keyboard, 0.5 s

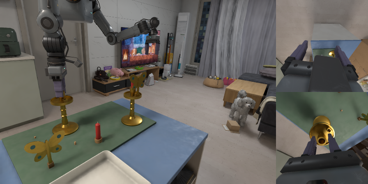R -329 256 650, 0 100 0, 21 0 -98, 40. L 107 124 1194, -2 98 -17, 64 -12 -76, 94. Base. Camera 456, 2 34 94, 100 -5 0

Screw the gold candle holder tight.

R> q46
